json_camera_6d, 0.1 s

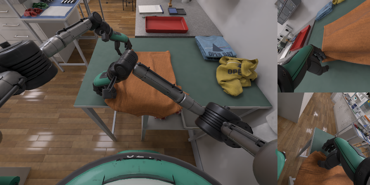R -139 9 497, 0 56 83, -95 -26 17, 46, tips 15 16 125, 21 77 125, 4 77 126, -13 78 122, -28 80 109. L -84 -231 659, 7 54 84, -91 38 -17, 26, tips 15 -26 124, 21 -68 125, 4 -67 126, -13 -68 121, -28 -70 109. Base. Head 0 52. Camera 1339, 0 -56 -83
{"right": {"position": [-0.139, 0.009, 0.497], "rotation": [-0.311, 0.789, -0.530, -0.950, -0.258, 0.174], "gripper": 0.046, "thumb": [0.015, 0.016, 0.125], "index": [0.021, 0.077, 0.125], "middle": [0.004, 0.077, 0.126], "ring": [-0.013, 0.078, 0.122], "little": [-0.028, 0.080, 0.109]}, "left": {"position": [-0.084, -0.231, 0.659], "rotation": [0.410, 0.755, -0.512, -0.910, 0.378, -0.170], "gripper": 0.026, "thumb": [0.015, -0.026, 0.124], "index": [0.021, -0.068, 0.125], "middle": [0.004, -0.067, 0.126], "ring": [-0.013, -0.068, 0.121], "little": [-0.028, -0.070, 0.109]}, "base": [0.000, 0.000, 0.000], "head": [0.000, 0.908]}

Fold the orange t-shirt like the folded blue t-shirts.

{"right": {"position": [-0.139, 0.013, 0.502], "rotation": [-0.311, 0.789, -0.529, -0.951, -0.258, 0.173], "gripper": 0.046, "thumb": [0.015, 0.016, 0.125], "index": [0.021, 0.077, 0.125], "middle": [0.004, 0.077, 0.126], "ring": [-0.012, 0.078, 0.122], "little": [-0.028, 0.079, 0.109]}, "left": {"position": [-0.085, -0.228, 0.664], "rotation": [0.410, 0.755, -0.512, -0.910, 0.379, -0.169], "gripper": 0.026, "thumb": [0.015, -0.026, 0.124], "index": [0.021, -0.068, 0.125], "middle": [0.004, -0.067, 0.126], "ring": [-0.013, -0.068, 0.121], "little": [-0.028, -0.070, 0.109]}, "base": [0.000, 0.000, 0.000], "head": [0.000, 0.908]}
